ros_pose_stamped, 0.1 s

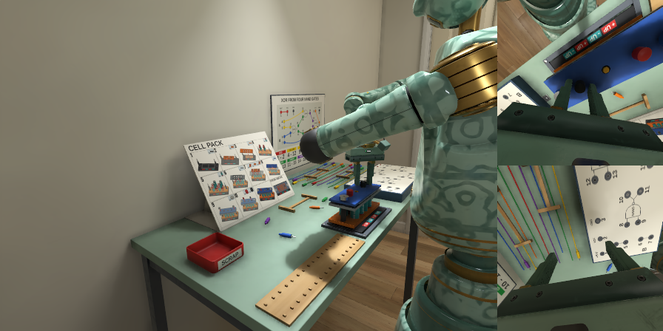R 421 -378 157, 0 0 -100, -99 12 0, 92. L 301 -76 113, 0 0 -100, 79 62 0, 30. Base. Camera 97 857 388, 57 -79 -22, -82 -58 -5
right_pose: {position: {x: 0.4213, y: -0.3783, z: 0.1572}, orientation: {x: -0.663, y: 0.749, z: -0.001, w: 0.001}}
right_gripper: {position: 0.0916}
left_pose: {position: {x: 0.3011, y: -0.0761, z: 0.1135}, orientation: {x: 0.438, y: 0.899, z: -0.001, w: 0.000}}
left_gripper: {position: 0.0304}
base: {forward: 0.0000, left: 0.0000, turn_left: 0.000}

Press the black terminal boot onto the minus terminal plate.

right_pose: {position: {x: 0.4213, y: -0.3781, z: 0.1573}, orientation: {x: -0.663, y: 0.749, z: -0.001, w: 0.001}}
left_pose: {position: {x: 0.3020, y: -0.0724, z: 0.1340}, orientation: {x: 0.438, y: 0.899, z: -0.001, w: 0.000}}
left_gripper: {position: 0.0334}
base: {forward: -0.0001, left: -0.0001, turn_left: 0.000}
